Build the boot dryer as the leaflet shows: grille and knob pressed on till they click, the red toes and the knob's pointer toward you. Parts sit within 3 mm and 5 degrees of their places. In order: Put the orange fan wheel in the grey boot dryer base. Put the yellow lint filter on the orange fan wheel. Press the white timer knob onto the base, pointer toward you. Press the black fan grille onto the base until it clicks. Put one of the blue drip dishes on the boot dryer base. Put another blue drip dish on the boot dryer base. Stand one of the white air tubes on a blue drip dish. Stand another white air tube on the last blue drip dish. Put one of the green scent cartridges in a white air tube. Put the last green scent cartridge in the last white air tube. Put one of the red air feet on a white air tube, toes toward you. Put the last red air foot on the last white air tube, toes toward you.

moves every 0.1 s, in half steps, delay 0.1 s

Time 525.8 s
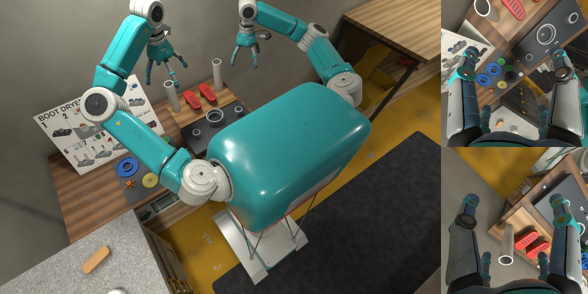C558 R524665473499600500417500445126t500427623i572500623m500572623r428500623e589642465 L450635414500600500583500555126t500573623i573500623m500427623r427500623e423610354

hold
R511498504500488500500t500503500i497500500m500497500r503500500e512492502 L490512486500508500500t500497500i497500500m500503500r503500500e488508485
R521498512500476500500t500512500i488500500m500489500r511500500e527480503 L480528474500516500500t500488500i488500500m500512500r512500500e476504462
R532496518500472500500m500488500r512500500e537476503 L469540461500518500500t500488500i488500500m500512500r512500500e467500444
R541496523500472500500t500510499i489500499m500489499r511500499e544474501 L462548452500518500500t500490500i489500500m500511500r511500500e463500432
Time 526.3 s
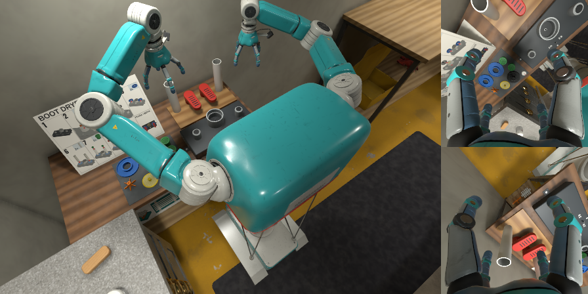C558 R527666475500600500424500435118t500435624i565500624m500566624r434500624e592640466 L446639410500600500587500549118t500566624i566500624m500434624r434500624e420611350

R546498527500472500500t500507499i490500499m500490499r510500499e549474500 L456560444501520498500t500493500i489500500m500511500r511500500e461510425
R547498528500470500500t500506500i489500500m500489500r511500500e547476498 L450566438501520498500t500494500i489500500m500511500r511500500e461524420
R546498527500470500500t500505500i488500500m500488500r512500500e546476495 L446568436500518500500t500495500i489500500m500511500r511500500
R546496527500472500500t500505500i487500500m500487500r512500500e543474494 L448568437500518500500t500495500i489500500m500511500r511500500
R545496529500472500500t500507500i488500500m500488500r512500500e536478494 L448568437500518500500t500494500i489500500m500511500r511500500
